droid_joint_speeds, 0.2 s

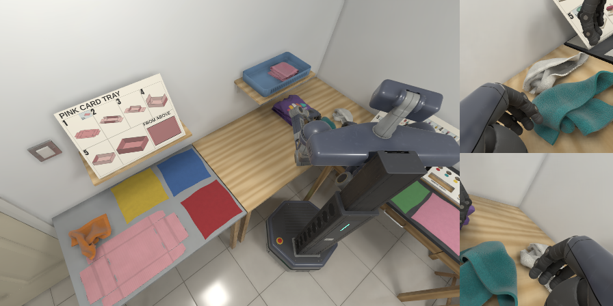R joints 73 -39 -49 119 14 -39 -38, 454 -179 104, 44 9 -89, 89 -20 42, 36, tips 15 21 125, 21 72 125, 4 73 125, -12 73 122, -28 75 109. L joints -25 29 26 71 41 -73 -61, 548 -21 79, 7 -37 -93, -50 79 -35, 40, tips 15 -19 124, 21 -75 126, 4 -75 125, -13 -75 122, -27 -77 109. Torso joints 582. Base. Camera -531 584 1225, 58 -2 -81, 0 -100 2

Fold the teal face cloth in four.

[0.02, -0.49, 0.15, -0.15, 0.05, 0.61, -0.24, 0.63, 0.000, 0.000, 0.000, 0.000, 0.000, 0.000, 0.000, 0.000, 0.000, 0.000, 0.000, 0.000, 0.000, 0.000, 0.000, -0.01, 0.14, -0.05, -0.20, -0.06, 0.01, -0.02, 0.57, 0.000, 0.000, 0.000, 0.000, 0.000, 0.000, 0.000, 0.000, 0.000, 0.000, 0.000, 0.000, 0.002, -0.006, 0.000, 0.002, 0.000, 0.000, 0.00]
